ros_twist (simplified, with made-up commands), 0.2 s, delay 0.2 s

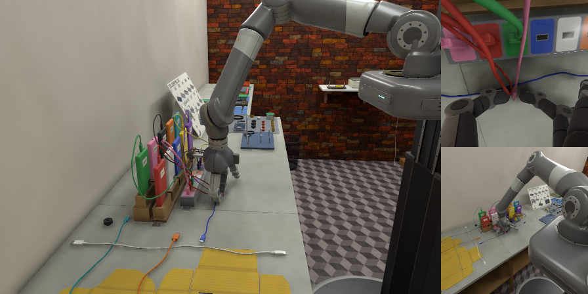R 582 -48 805, -2 -7 -100, -26 -96 7, 16, tips 0 -21 158, 30 125 157, 0 19 160, -30 123 159. Base. Camera 583 951 1338, 0 -94 -34, -100 1 -1

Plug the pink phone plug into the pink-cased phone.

twist: {linear: {x: 0.000, y: 0.000, z: 0.000}, angular: {x: 0.00, y: 0.00, z: 0.00}}
gripper: {position: 0.001}
thumb: {thumb_x: 0.000, thumb_y: 0.008, thumb_z: 0.000}
index: {index_x: 0.000, index_y: 0.000, index_z: 0.000}
middle: {middle_x: 0.000, middle_y: -0.021, middle_z: 0.000}
ring: {ring_x: 0.000, ring_y: 0.000, ring_z: 0.000}
cmd_vel: {linear: {x: 0.000, y: 0.000}, angular: {z: 0.00}}
